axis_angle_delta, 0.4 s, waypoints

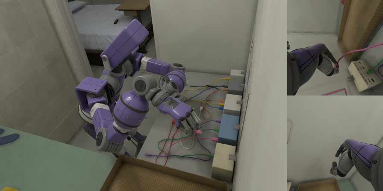R 607 -368 447, 46 -6 -89, 78 -45 43, 10, tips 17 29 107, 18 65 108, 7 43 74, -10 41 66. L 571 -199 242, 77 1 -64, -3 100 -2, 6, tips 12 -31 124, 16 -60 125, 7 -45 62, -11 -43 56. Base. Camera 724 -865 1015, -39 68 -62, 91 38 -15

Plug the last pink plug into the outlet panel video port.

right position: 0.0 0.0 0.0; gripper: 1.0; thumb: 0.0 -0.1 0.0; index: 0.0 0.1 0.0; middle: 0.0 0.0 0.0; ring: 0.0 0.0 -0.1
left position: 1.1 -4.5 -7.5; rotation: -0.32 0.00 -0.95 1.6; gripper: 0.0; thumb: 0.5 -2.0 -0.7; index: 0.3 2.0 -0.8; middle: 0.0 0.0 0.0; ring: 0.0 0.0 0.0
